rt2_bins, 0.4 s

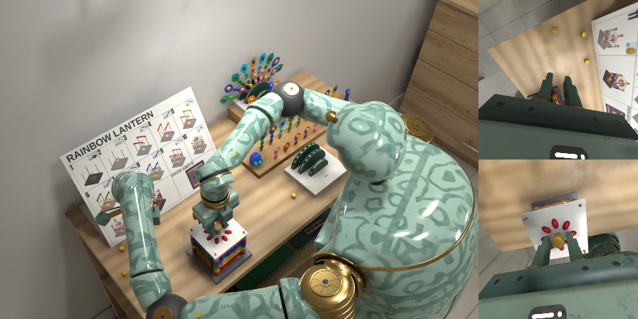R 437 126 141, 0 0 -100, -29 -96 0, 30. L 579 240 130, 0 0 -100, 61 -79 0, 22. Base. Camera 55 659 1166, 33 -56 -76, -86 -51 0

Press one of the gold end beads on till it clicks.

0 128 128 139 128 128 128 171 135 123 124 128 128 124 204 128 128 128
